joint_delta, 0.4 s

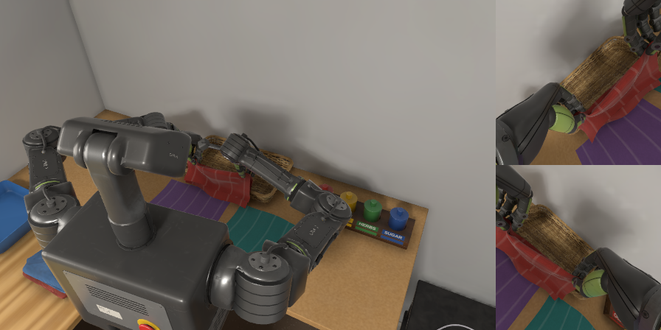R joints 68 14 -70 96 34 -90 69, 533 19 126, 1 5 -100, 100 4 1, 0, tips 16 43 122, 21 58 125, 4 58 125, -12 53 122, -28 56 109. L joints 85 52 -93 99 66 -51 38, 558 205 112, -2 -4 -100, -95 31 0, 0, tips 17 -41 123, 22 -54 126, 4 -52 124, -13 -47 122, -28 -49 110. Torso joints 405. Base. Camera -302 -354 971, 69 29 -66, 35 -93 -5

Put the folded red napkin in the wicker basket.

R495499498485495514494500t501515493i499489496m500495498r500500500l500501500 L494490500481500507493500t501482492i498515494m500504498r500500500l500500500 B500500500
